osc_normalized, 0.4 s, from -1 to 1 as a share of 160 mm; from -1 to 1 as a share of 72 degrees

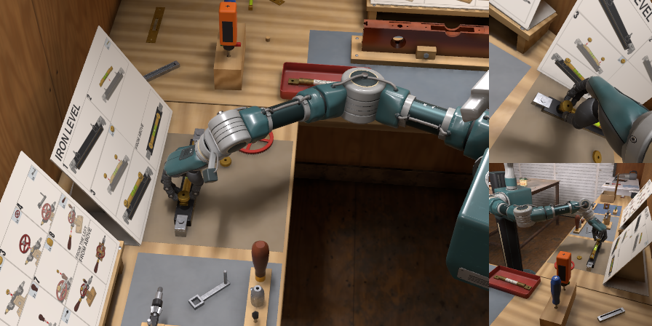R 686 131 62, 0 1 -100, 96 27 0, 19, tips 14 30 124, 25 65 126, 6 62 124, -10 40 59, -21 40 54. Base. Camera 29 1102 1426, 31 -60 -74, -89 -45 -1

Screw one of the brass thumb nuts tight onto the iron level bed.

[0.000, 0.008, -0.005, -0.001, 0.002, -0.093, 0.57, -0.028, -0.103, 0.027, 0.009, 0.071, 0.018, 0.002, 0.040, 0.011, -0.006, -0.001, 0.015, -0.004, 0.000, 0.005, 0.000, 0.000, 0.000]
